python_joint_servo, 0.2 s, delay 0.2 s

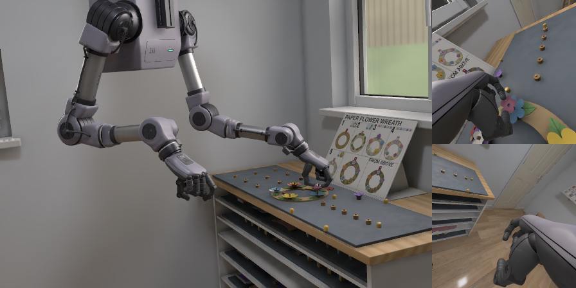R joints -31 1 125 -5 -58 11, 305 -290 149, 0 0 -100, 99 -15 0, 22, tips 15 21 109, 23 73 110, 5 43 74, -11 40 66, -27 37 59. L joints 7 2 74 1 -44 0, 514 285 46, 0 0 -100, -100 -1 0, 11, tips 15 -27 108, 22 -64 109, 5 -43 68, -11 -41 61, -27 -38 55. Torso joints 654. Base. Camera 904 -1498 519, -40 90 -16, 92 39 -7
right.servo_j([-0.540, 0.026, 2.180, -0.090, -1.005, 0.191])
right.gripper.move(0.022)
right.move_thumb(0.015, 0.021, 0.109)
right.move_index(0.023, 0.073, 0.110)
right.move_middle(0.005, 0.043, 0.074)
right.move_ring(-0.011, 0.040, 0.066)
right.move_little(-0.027, 0.037, 0.059)
left.servo_j([0.114, 0.027, 1.299, 0.018, -0.764, 0.007])
left.gripper.move(0.011)
left.move_thumb(0.015, -0.027, 0.108)
left.move_index(0.022, -0.064, 0.109)
left.move_middle(0.005, -0.043, 0.068)
left.move_ring(-0.011, -0.041, 0.061)
left.move_little(-0.027, -0.038, 0.055)
torso.move(0.654)
base.move(0.000, 0.000, 0.000)

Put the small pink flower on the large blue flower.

right.move_index(0.023, 0.072, 0.110)
right.move_ring(-0.011, 0.040, 0.065)
right.move_little(-0.027, 0.038, 0.059)
left.servo_j([0.120, 0.025, 1.276, 0.010, -0.748, 0.032])
left.gripper.move(0.008)
left.move_thumb(0.015, -0.029, 0.107)
left.move_index(0.023, -0.063, 0.109)
left.move_ring(-0.011, -0.040, 0.062)
